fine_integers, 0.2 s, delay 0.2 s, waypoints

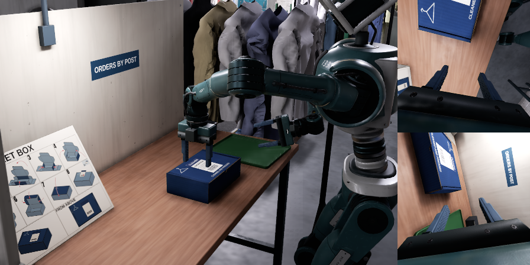R 346 -151 156, 95 17 -26, 27 -6 96, 70. L 474 213 183, 0 -1 -100, -98 19 0, 70. Base. Camera 69 1440 738, 29 -90 -34, -95 -31 1
34648,-15073,15574,13919,14941,12488,6974,47438,21304,18327,19926,-24235,68,7042,0,0,0

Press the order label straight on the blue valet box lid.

done
